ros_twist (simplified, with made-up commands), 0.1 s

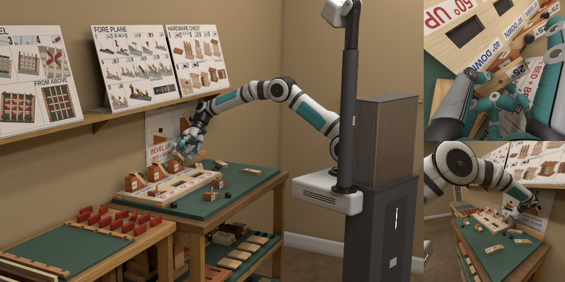R 669 343 904, -17 65 -74, 95 31 5, 36, tips 0 -17 146, 110 -35 131, 18 24 147, -19 24 146, 20 6 93. Base. Camera -1106 1687 1473, 74 -63 -22, -65 -76 0

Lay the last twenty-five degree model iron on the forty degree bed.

twist: {linear: {x: -0.003, y: 0.012, z: -0.016}, angular: {x: 0.00, y: 0.00, z: 0.00}}
gripper: {position: 0.022}
thumb: {thumb_x: 0.000, thumb_y: 0.000, thumb_z: 0.000}
index: {index_x: 0.000, index_y: 0.000, index_z: 0.000}
middle: {middle_x: 0.000, middle_y: 0.000, middle_z: 0.000}
ring: {ring_x: 0.000, ring_y: 0.000, ring_z: 0.000}
little: {little_x: 0.000, little_y: 0.000, little_z: 0.000}
cmd_vel: {linear: {x: 0.000, y: 0.000}, angular: {z: 0.00}}
